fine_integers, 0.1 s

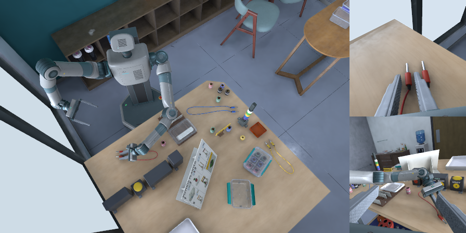R 410 -331 309, 50 84 -21, 78 -54 -33, 128. L 663 -224 17, -13 -73 -67, -98 18 0, 28. Base. Camera 1199 112 1786, -40 8 -91, 22 97 -2
41038,-33104,30900,-18475,-6722,-12306,12800,66327,-22407,1694,15422,-18485,6899,2823,0,0,0

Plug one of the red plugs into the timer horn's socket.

41095,-33148,30861,-18477,-6727,-12309,12800,66314,-22473,1488,15415,-18551,6822,2826,-2,-4,-2
